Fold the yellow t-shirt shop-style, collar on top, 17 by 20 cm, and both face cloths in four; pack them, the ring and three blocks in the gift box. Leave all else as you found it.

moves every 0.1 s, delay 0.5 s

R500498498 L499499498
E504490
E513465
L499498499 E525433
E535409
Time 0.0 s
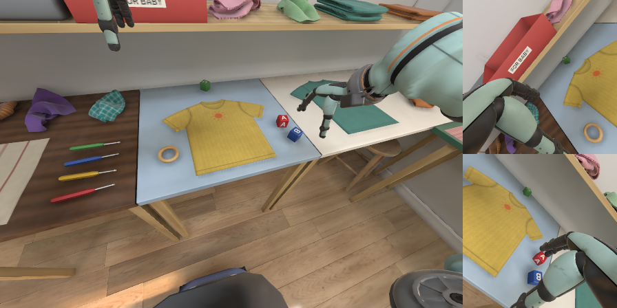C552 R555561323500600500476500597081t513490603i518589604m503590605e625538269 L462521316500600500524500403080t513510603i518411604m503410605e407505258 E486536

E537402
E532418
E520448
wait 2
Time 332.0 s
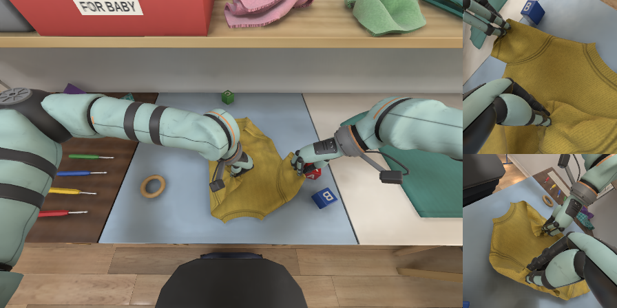C557 R545591293500600499401500513000t513531606i520541605m505541607e628538251 L502603295470595500409471471000t511464605i515455606m504459605e420546293 E500540

hold
L500499499500501499500
L502499499500501498500
L503499500500500497500
L504500500500500495500
L503501500500500494500
L503502499500500494500
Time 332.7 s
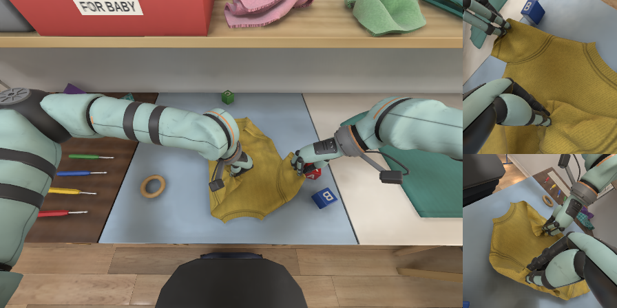C557 R545591293500600500401500513000t513531606i520541605m505541607e628538251 L502603295470595500409471472000t511464605i515455606m504459605e420547293 E500540

L502502499500501494500
L501503500500501494500
L501504500500500494500
L500504499500500495500
L499503499500500496500
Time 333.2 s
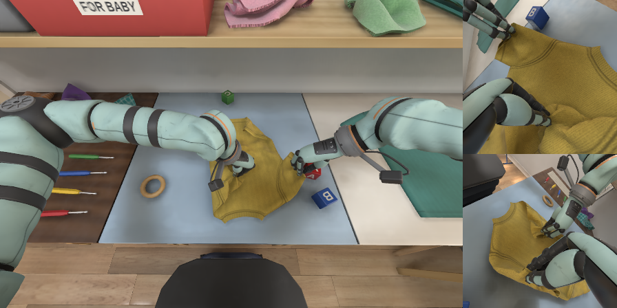C557 R545591293500600500401500513000t513531606i520541605m505541607e628538251 L504604295478598500406479472000t511464605i515455606m504459605e418550292 E500540

L499502499501500497500
hold
L500499499500500499500
hold
hold
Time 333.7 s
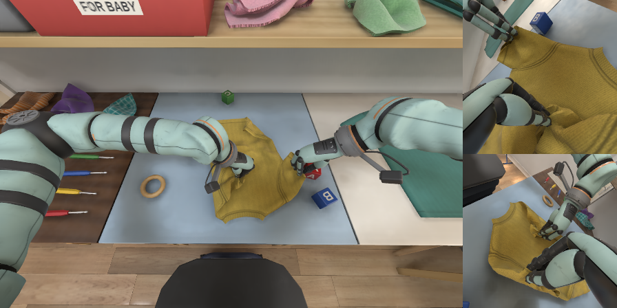C557 R545591293500600499401500513000t513531606i520541605m505541607e628538251 L505606296487599500405488472000t511464605i515455606m504459605e415555290 E500540

hold
Lt502487495i502509497m500500499
Lt501504499i502495500m500491500
Lt500517500i502489499m500487500
Lt501513499i501486500m500488500
Lt501514499i501489499m500489501
Lt500506499i500495500m500494501
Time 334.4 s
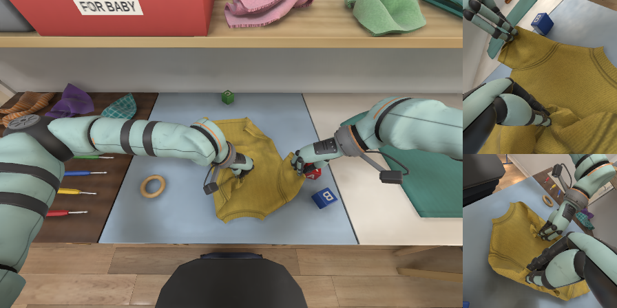C557 R545591293500600500401500513000t513531606i520541605m505541607e628538251 L505607296490599500404490472000t512464605i515455606m504459605e414557290 E500540

Lt500503500
hold
hold
Lt500499500
hold
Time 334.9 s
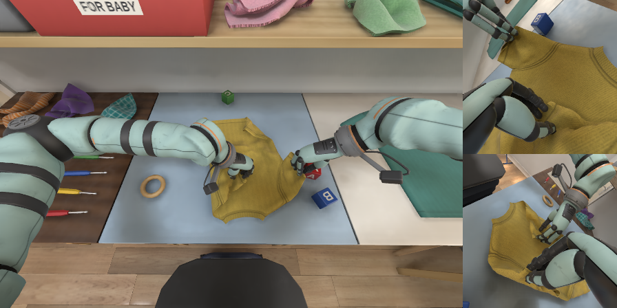C557 R545591293500600500401500513000t513531606i520541605m505541607e628538251 L505607296490599500404490472022t513478605i518442605m504444605e414557290 E500540

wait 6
L499494499
L499489499
L499485500
L498483500
L494483502500501498500
L489484504500502497500
L483486506500502497500
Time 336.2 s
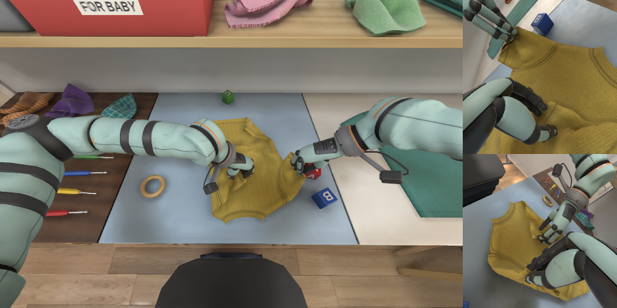C557 R545591293500600499401500513000t513531606i520541605m505541607e628538251 L505606296490599500404490472024t513479605i517442606m504442606e414556290 E500540

L478487509500502497500
L475489511500502496500
L475491512500502496500
L476494512500502497500
L477496512500502498500
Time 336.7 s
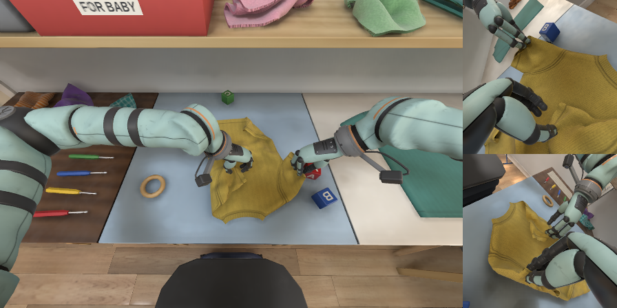C557 R545591293500600499401500513000t513531606i520541605m505541607e628538251 L502598297492600500404493474024t513479605i517442606m504442606e408551288 E500540

L479497511501501499500
L481499511
L481499512502501500500
L481499512
L481499512502500501500
